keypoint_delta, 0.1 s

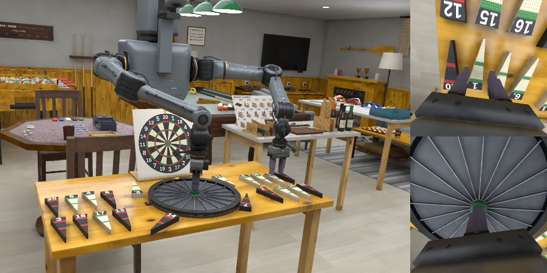R -1 539 1403, -1 100 0, 4 0 100, 0. L 372 534 1660, 0 100 0, -88 0 -48, 43. Base. Camera 586, 2 23 97, 100 -7 0

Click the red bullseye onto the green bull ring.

R498497500503500477505500523 L500499500 B500500500
